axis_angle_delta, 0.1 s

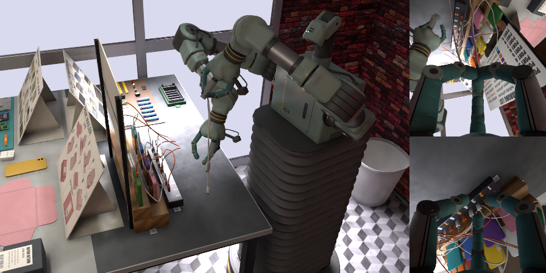R 438 -73 163, 37 8 -93, 91 19 38, 29, tips 0 -23 147, 20 11 146, -19 12 147. L 508 47 507, 31 -36 -88, 80 59 4, 0, tips 0 7 134, 7 -4 133, -7 -4 133. Base. Camera 1034 944 1116, -41 -70 -59, -87 49 3

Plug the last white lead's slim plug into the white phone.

right position: 0.0 0.0 0.0; gripper: 3.0; thumb: 0.0 0.0 0.0; index: 0.0 0.0 0.0; middle: 0.0 0.0 0.0
left position: 0.1 0.0 0.0; thumb: 0.0 -0.9 -0.7; index: -1.1 0.7 -0.9; middle: 1.2 0.7 -1.0
base: 0.0 0.0 0.0
